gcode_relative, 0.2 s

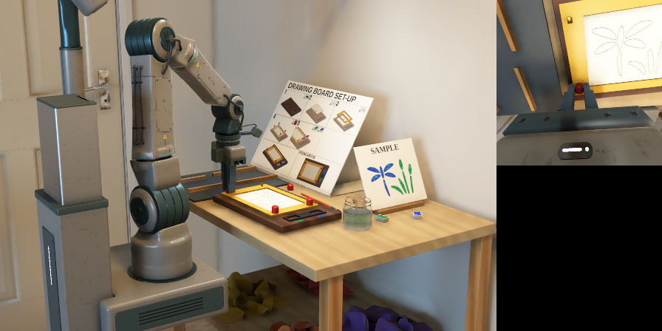R 349 178 43, 0 0 -100, 0 -100 0, 16. Base. Camera -645 -1563 631, 50 83 -25, 85 -52 -1

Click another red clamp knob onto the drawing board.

G91 G1 X0.0 Y0.0 Z0.0 A0.0 B0.0 C0.0 S33.4
